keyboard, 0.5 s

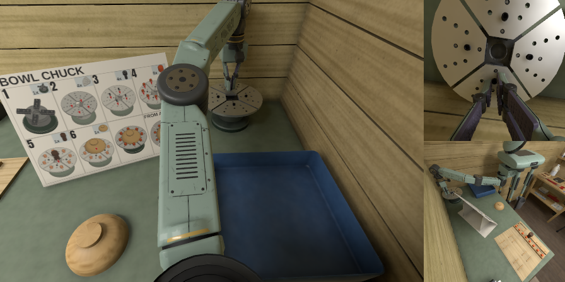R 69 356 655, 0 100 -1, -98 0 -19, 8. Base. Head -2 45. Camera 1330, 0 71 71, 100 0 0

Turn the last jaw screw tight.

> a1 q9 z15
